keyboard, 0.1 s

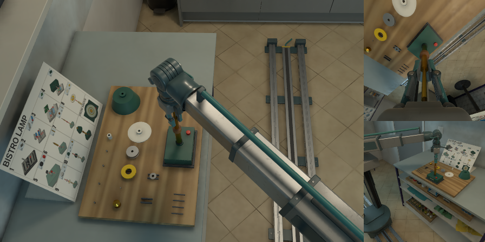R -103 990 626, 0 100 0, 76 0 65, 16. Base. Camera 1218, -7 85 53, 100 8 0

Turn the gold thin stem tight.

> e12 x8
